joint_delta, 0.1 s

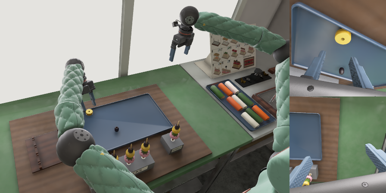R joints 131 50 -112 95 -64 98 -138, 763 -338 1197, 0 0 -100, 0 -100 0, 110. L joints 103 16 -113 53 128 -107 35, 930 106 956, -50 0 -86, 0 -100 0, 49. Torso joints 543. Base. Camera 208 533 1809, 48 -56 -67, -68 -72 12

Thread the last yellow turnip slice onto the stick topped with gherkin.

R500500500501500500501500 L492485489478495505478500 B500500500
